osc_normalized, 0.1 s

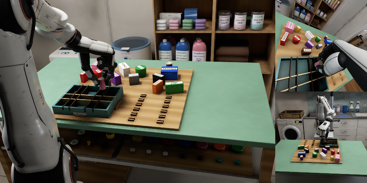R 560 67 103, 2 -5 -100, 81 -59 5, 15, tips 22 48 176, 34 85 178, 9 84 178, -15 61 79, -31 60 72. Base. Camera -332 -343 559, 84 26 -47, 25 -97 -8

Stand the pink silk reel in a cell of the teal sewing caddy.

[-0.070, 0.018, -0.005, 0.002, -0.001, -0.050, 1.00, 0.000, 0.000, 0.000, 0.000, 0.000, 0.000, 0.000, 0.000, 0.000, 0.000, 0.000, 0.000, 0.000, 0.000, 0.000, 0.000, 0.000, 0.000]
